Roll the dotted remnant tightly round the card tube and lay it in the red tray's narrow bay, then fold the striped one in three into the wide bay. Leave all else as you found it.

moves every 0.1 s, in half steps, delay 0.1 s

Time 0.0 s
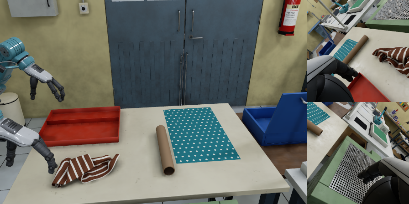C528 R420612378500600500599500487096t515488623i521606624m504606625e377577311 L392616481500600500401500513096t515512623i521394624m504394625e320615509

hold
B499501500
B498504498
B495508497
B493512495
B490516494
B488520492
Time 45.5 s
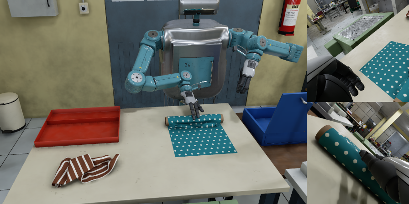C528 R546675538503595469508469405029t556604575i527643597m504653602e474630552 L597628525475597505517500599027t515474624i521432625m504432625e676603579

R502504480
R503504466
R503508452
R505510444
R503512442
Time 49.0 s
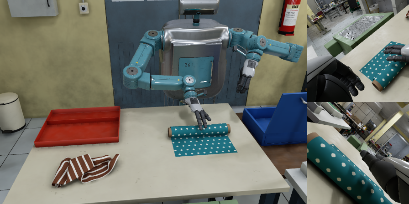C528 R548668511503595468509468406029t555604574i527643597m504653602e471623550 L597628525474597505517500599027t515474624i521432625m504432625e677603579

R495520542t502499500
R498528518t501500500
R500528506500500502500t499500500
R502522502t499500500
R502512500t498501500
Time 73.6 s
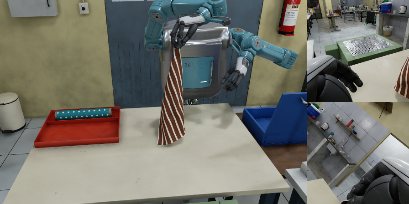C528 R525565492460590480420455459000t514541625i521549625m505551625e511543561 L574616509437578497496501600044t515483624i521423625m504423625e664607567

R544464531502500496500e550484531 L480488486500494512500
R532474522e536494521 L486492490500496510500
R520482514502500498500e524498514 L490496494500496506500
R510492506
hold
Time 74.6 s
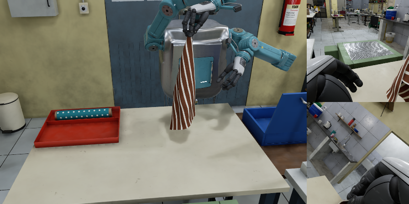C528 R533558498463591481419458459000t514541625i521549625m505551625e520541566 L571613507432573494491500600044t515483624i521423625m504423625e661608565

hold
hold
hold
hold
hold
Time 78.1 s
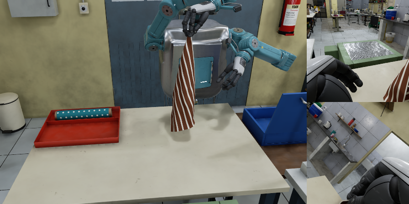C528 R533558498463591481419458459000t514541625i521549625m505551625e520541566 L571613507432573494491500600044t515483624i521423625m504423625e661608565

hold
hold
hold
L496502500500496500500t500502500i500498500m500498500
L490506502500488498500t500505500i500495500m500495500
L480512506502478498500
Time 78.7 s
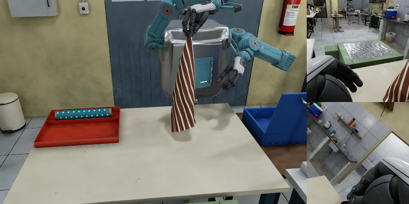C528 R533558498462591481419458459000t514541625i521549625m505551625e520541566 L570614507432573493489500599046t515484624i521423625m504422625e660608564

L474516506504472496500
L472518506504466496500
L470518506504464496500
L468518508502464496500
L468518508502464494500
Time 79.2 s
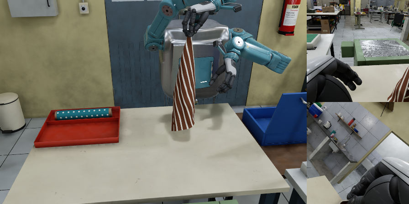C528 R533558498462591481419458459000t514541625i521549625m505551625e520541566 L564618508439576477462498592054t515488624i521419625m504418625e648609557

L468518508504464494500
L468520506504464496500e426490475
L468520506504464496500e428480477
L468520506504462496500e426472479
L468520508504462494500e424470483
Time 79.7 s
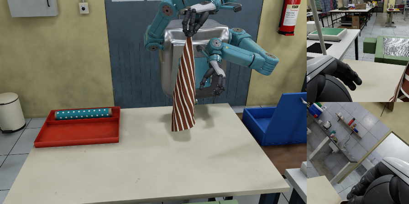C528 R533558498462591481419458459000t514541625i521549625m505551625e520541566 L556623509453579461434497575054t515488624i521419625m504418625e629606551

L468518508504464494500e422470489
L466518507504464496500e424464493
L468520506504466496500e424450497
R500500500 L470522502502468496500e432456503
L474524496502474496500e438474507
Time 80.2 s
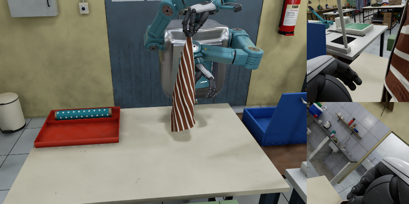C528 R533558498462591481419458459000t514541625i521549625m505551625e520541566 L548629510471582451413499549054t515488624i521419625m504418625e609596549

L480532488502484498500e456498507
L484538480502492500500e472512504
L488540476
L490538476
L492530482
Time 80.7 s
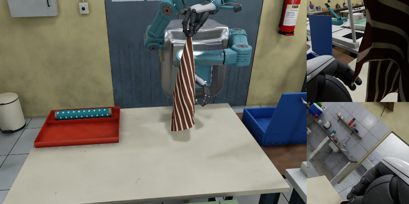C528 R533558498462591481419458459000t514541625i521549625m505551625e520541566 L544638506478583449408500539054t515488624i521419625m504418625e601598551

L494520488
L498510494
hold
hold
Lt500496500i500503500m500503500
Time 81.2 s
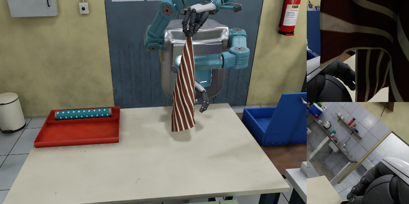C528 R533558498462591481419458459000t514541625i521549625m505551625e520541566 L543642504478583449408499539054t515488624i521419625m504418625e600599551

Lt500494500i500505500m500505500
hold
Lt500496500i500505500m500505500
Lt500497500i500504500m500505500
Lt500497500i500504500m500505500
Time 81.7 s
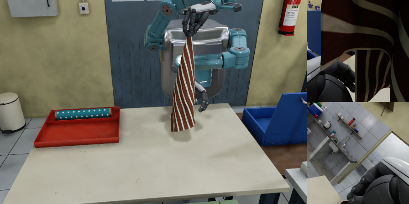C528 R533558498462591481419458459000t514541625i521549625m505551625e520541566 L543642504478583449408499539041t515481624i521425625m504425625e600599551

Lt500497500i500504500m500505500
Lt500497500i500504500m500505500
Lt500497500i500504500m500505500
Lt500497500i500504500m500505500
Lt500497500i500504500m500505500
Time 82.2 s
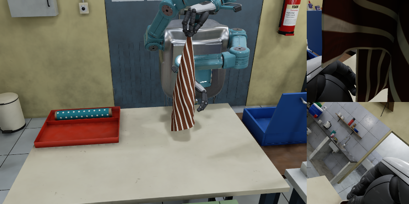C528 R533558498462591481419458459000t514541625i521549625m505551625e520541566 L543642504478583449408499539030t516477624i521431625m504433625e600599551

Lt500496500i500504500m500505500
Li500504500m500505500
Lt500496500i500504500m500505500
Lt499496500i500504500m500505500
Lt499496500i500504500m500505500
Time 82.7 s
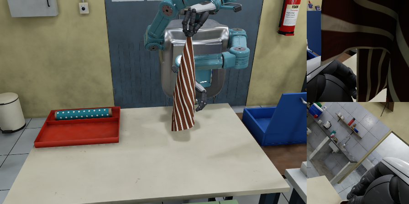C528 R533558498463591481419458459000t514541625i521549625m505551625e520541566 L543642504478583449408499539019t516472624i521437625m504440625e600599551

Lt500496500i500504500m500505500
Lt500496500i500504500m500505500
Lt500496500i500504500m500505500
Lt500496500i500505500m500505500
Lt500496500i500505500
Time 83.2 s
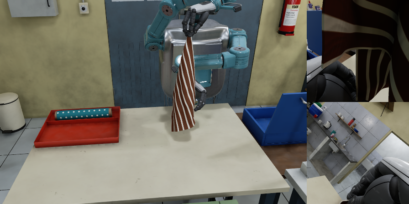C528 R533558498463591481419458459000t514541625i521549625m505551625e520541566 L543642504478583449408499539006t515467624i521443625m504447625e600599551

Lt500496500i500505500
Lt500496500i500505500
Lt500496500i500505500m500502500
Lt500496500i500505499m500504500
Lt500495500i500506499
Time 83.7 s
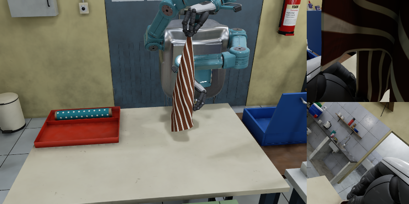C528 R533558498462591481419458459000t514541625i521549625m505551625e520541566 L543642504478583449408499539000t515463625i521448626m504451626e600599551

Lt500493500
Lt500491497i499507497m501503498
Lt502477491i498516493m501508496
Lt504466483i497523488m501512493
Lt505462481i497524487m501512493
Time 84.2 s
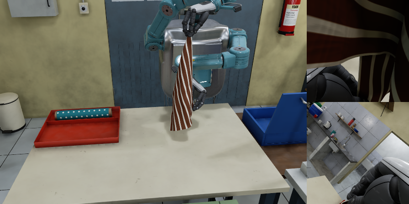C528 R533558498462591481419458459000t514541625i521549625m505551625e520541566 L543642504478583449408499539000t514464625i521451625m504455625e600599551

hold
hold
hold
hold
hold
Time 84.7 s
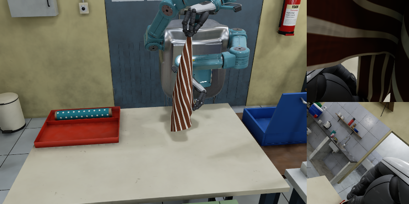C528 R533558498462591481419458459000t514541625i521549625m505551625e520541566 L543642504478583449408499539000t514462625i522450625m505455624e600599551

hold
hold
hold
hold
hold
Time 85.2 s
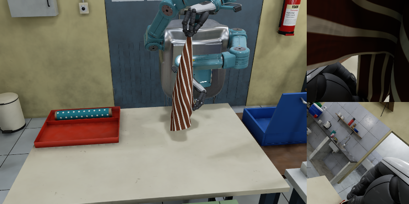C528 R533558498463591481419458459000t514541625i521549625m505551625e520541566 L543642504478583449408499539000t514462625i522450625m505455624e600599551

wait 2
R496504494500496500500 L506498500498502496500
R490508486498492500500 L512496500498504494500
R482512478498486500500e458498487 L522492498498510490500
R476516470498480502500e444500481 L532490496498514486500
R467522461498474502500 L542488495496518480500
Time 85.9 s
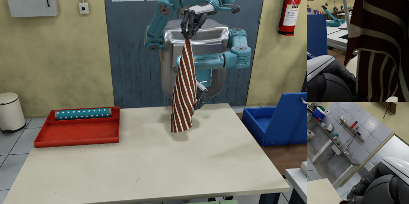C528 R531560494464590477423457453000t514541625i521548625m505551625e512540564 L546640504479583448410505544000t514462625i522450625m505455624e605598550

R463528453498470500500i497478488 L550482495496520476500e550490493
R459534449498466500500e416508483 L552478493496524474500e556480495
R459538447498464502500 L552474491496524474500e556464497
R461542447498462502500 L552470489494524472500e554454501
R465546449496462500500 L550468489494524472500
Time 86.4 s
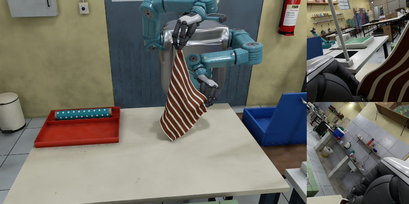C528 R521568481471589466440455434000t514542625i521548625m505551625e491542560 L560635502488585448424526560000t514462625i522451625m505455624e619590549

R467548451496464500500t506534482 L546464489494524472500
R469552452498464502500 L544462487496526472500
R471556452498462502500 L540458485496526474500
R475556454496462500500 L538456483494524474500
R479560456496464500500e446538495 L534452481494524474500e542452521
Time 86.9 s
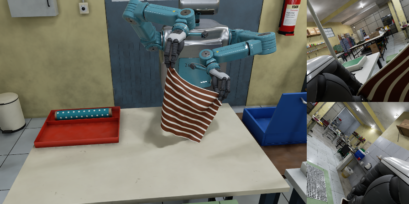C528 R513582467483588456466453419000t513542624i521547625m505551625e473551558 L572625498496584445449545573000t514462625i522451625m505455624e632580552

R481562458498464502500e454538495 L532452480494524472500e542454521
R485562460498464502500e458542493 L528450478494524474500e542468521
R489562458496464500500e464548489 L524454474496524474500
R495560454496468500500e480546484 L523460466496522476500i496523488
R499558448498472500500e498544478 L523470458496518480500
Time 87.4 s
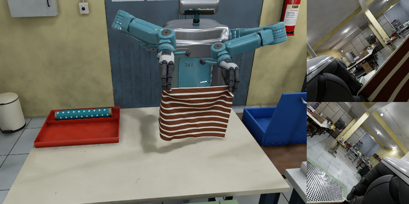C528 R510598456497587450494450413000t512542624i521547624m505551626e463562555 L579612492504581441479558578000t514462625i522451625m505455624e642570557

R505552442498480500500e518538472 L521484450496514486500
R509544438498486500500m500487493e533538465 L521496444498510490500
R513532440498492500500e537542467 L519508446498506494500
R511524448498496500500e538540469 L515516450
R507516460e536528477 L511514460
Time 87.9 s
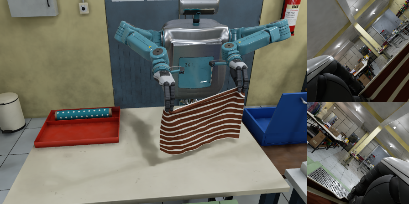C528 R513610441504586450507449414000t512542624i521546624m506551626e471572547 L584610478506579439493562578000t514462625i522451625m505455624e644571558

R506508472e526520486 L508510474
R502502486e516508492 L504506488
Re506500498
hold
R498500500
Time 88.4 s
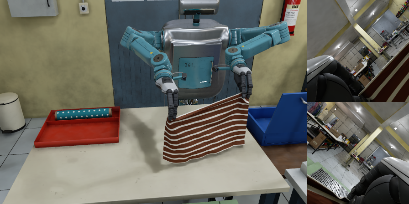C528 R514612436505586449508449414000t512542624i521546624m506552627e475574545 L586612473506578438493562578000t514462625i522451625m505455624e644573557

hold
Ri497480489
R496506504 L500506504
R494518510 L496518510500500502500
R486534522 L490536522
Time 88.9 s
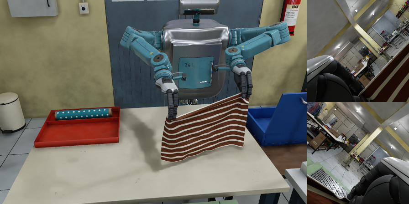C528 R513613437505586449507449414000t512543624i521546624m507552627e473575545 L586613474506578438493562578000t514462625i522451625m505455624e644574557

R479550536502500500500 L481552538502500502500
R471560550 L473560552
R467564563 L469564560e486526488
R465564567 L469564564e482524488
R465568565 L469566564502500500500e476532486
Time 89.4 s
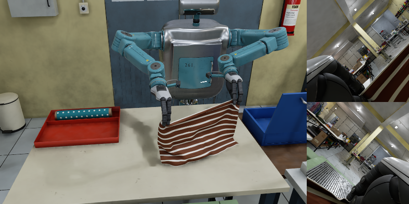C528 R507627449504586450508450414000t512543624i521546624m507552627e458581551 L579627486505579439493561579000t514462625i522451625m505455624e641581554

R467568563502500500500 L469568562e470540484
R467572563 L469570562504500500500e466542485
R467570563 L469568562e464544487
R467568565502502500500 L469566562e462546489
R467568565504502500500 L469568562502500500500e458550491
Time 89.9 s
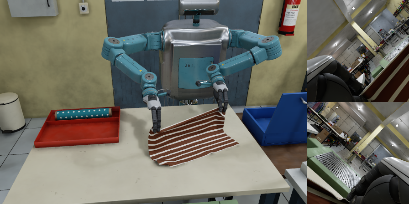C528 R499645465504587451508450414000t512543624i521546624m507552627e445591560 L571645502505580440492560580000t514462625i522451625m505455624e632592551

R467570563504500500500 L469568560504500500500e456554495
R467568563504500500500 L467566561506500500500e458554497
R467564561504500500500 L469562560506500500500e458552501
R473552552504500500500 L475550550504500500500e464544503
R481536536 L483536536504500502500e476530502
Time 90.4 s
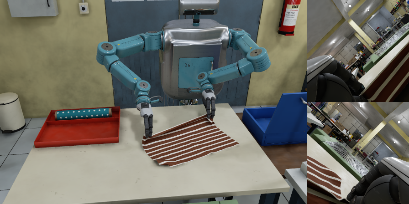C528 R491662481504588454508453412000t512543624i521546624m507552627e437598569 L563662518505582443492557582000t514462625i522451625m505455624e621606550

R488522522502500502500t506528486i497484492m498489493 L490522520t505469485i497519490m500506496
R494510510t504508495i499502499m498503497 L496508508t503489495i499498500m499491500
Rt503483501i501521502m498515500 Lt502513500i500481501m500479502
Rt503476501i500528502m501520500 Lt502523500i500476500m500475501
Rt504470501i499525500m501518499 L500500500t501527500i499478499m501480500
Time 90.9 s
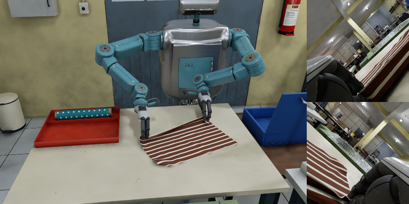C528 R488666485503589455508454411005t513538624i522556625m504560626e436600571 L561666522504583444492556583006t515463624i522442626m504442625e619608550

Rt501483500i499516499m500513499 Lt500515500i499486499m500485500
Rt500494499i500506499 Lt500505500m500492500
Ri500502500 Li500498500
Rt500501500m500501500 Lt500499500m500499500
hold
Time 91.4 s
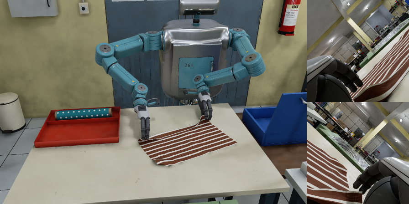C528 R489666485503589455508454411045t515517624i521577625m504577625e436600571 L561666522504583444492556583045t515484624i521423625m504423625e619608550

R498500502502500500500 L498500504502500500500
R494498510504500500500 L494498510504500500500i500501500
R488498520508500500500 L488496520510500500500
R482496532512500500500 L482494532516502502500
R481492538516500502500 L481492538520502502500
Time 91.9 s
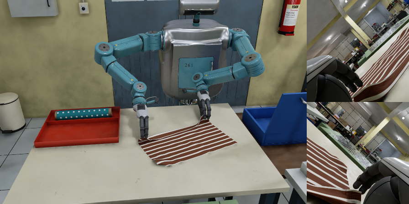C528 R486665490503591459508459409045t515517624i521577625m504577625e433598574 L558665527504587450492550586044t515483624i521424625m504423625e618608550

R481484536518500502500 L481486536524500502500
R484472526522500502500 L484472526528500502500e504482498
R490460514526502502500 L492458512532500502500e518468496
R498446500528500504500 L500446498534500503500e532462496
R504442490530500504500 L506440488534500503500
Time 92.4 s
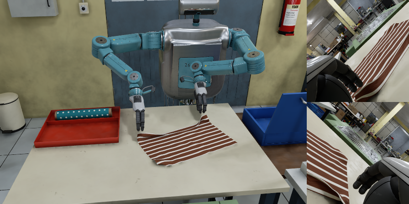C528 R483657496501598479508479403045t515517624i521576625m504577625e431590578 L555657533502597474491526596044t515483624i521424625m504423625e621603550

R508446486526500502500 L506446484530500504500
R506462488518500502500 L506460486522500502500
R504478494510500500500 L504476492512500502500
L500490496506500500500
R500498500502500500500
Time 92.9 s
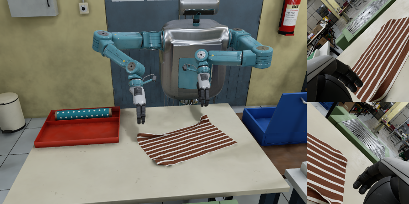C528 R484648494501600493509493401045t515517624i521576625m504577625e434584574 L556648531500600492491508599044t515483624i521424625m504423625e627598550

hold
hold
hold
R502502500500498500500t500501500i500499500m500499500 L502502498498496500500
R506504500500496500500t500509499i500495500m500498500 L502506496498490500500t500491499i500506499m500503499
R510508500498492500500t500502500i500498500 L502510490500480500500t500498500i500502500m500502500e482502498
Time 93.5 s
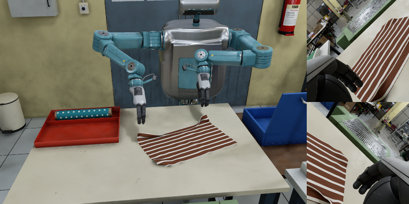C528 R485648494501600493510493401042t515519624i521575625m504576625e434584574 L557648530501600491488509599042t515482624i521425625m504424625e626599550

R514512498498490500500t500504500i500498500 L500512486500474500500t500495500i500503500m500502500e474492498
R516514500498488500500t501514497i500491498m500494499e502510494 L500512484500470500500t501485497i500510498m500506499e468484496
R516516500498486500500t500501500i500499500m500499500e502510494 L502514484500470500500t500499500i500501500m500501500e466480497
R516516500498486500500t500509498i500494499m500496499 L502514482500470500500t500491498i500506499m500504499e468480498
R516512500498488498500t499492502i500504502m500501501 L502512482498472500500t499508502i500495501m500499501e468480500
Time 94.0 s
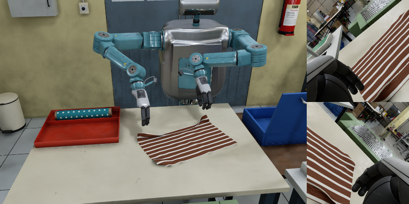C528 R489652494501600492521492403029t516527623i521570625m504572625e435585572 L557652526503600492463509592028t516473623i521431625m504428625e618595549

R512510502500492498500i500503501 L500508488498478500500e474484500
R506508500500494500500m500501501 L500506492500484500500e482490500
hold
R502500500
hold
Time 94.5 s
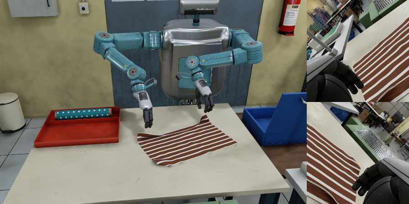C528 R490654494502600491526491404036t515521625i521573626m504573625e435585572 L557653524504600492452509587035t515478625i521428625m504428625e614593549

hold
hold
R500506500 L502506500
R500512500 L502512500
R500520498 L502520500
R500526498 L502526498
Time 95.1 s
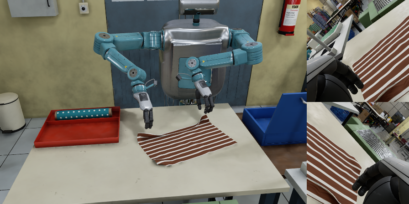C528 R491656494502600491526491404036t515521625i521573626m504573625e435586571 L557656524504600492452509587035t515478625i521428625m504428625e614594549

R500530498 L504532498
R502532498 L506534500
R502532496 L506532498
R502530498 L504530498
R500524498 L502524498
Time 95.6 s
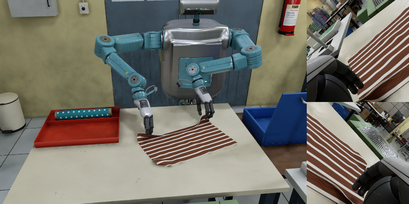C528 R491664493502600491526491404036t515521625i521573626m504573625e437590569 L558664524504600492452509587035t515478625i521428625m504428625e615599549

R500514498 L502516500
R500508500
hold
L500500500
Rt500505500i500496500m500497500 Lt500495500i500502500m500503500
Rt500507500i500494500m500495500 Lt500493500i500504500m500505500
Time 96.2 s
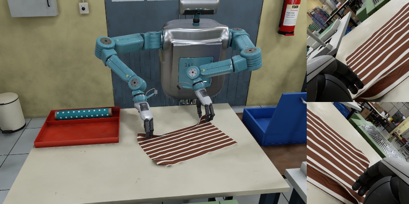C528 R491666493502600491526491404036t515521625i521573626m504572625e437591568 L559666524504600492452509587035t515478625i521428625m504428625e615601549

Rm500495500 Lm500505500
Rt500506500i500494500m500495500 Lt500494500i500504501m500505500
Rt500505500i500494500m500495500 Lt500495500i500504500m500505500
Rt500505500i500494500m500495500 Lt500495500i500505500m500505500
Rt500505500i500494500m500494500 Lt500495500i500506500m500505500
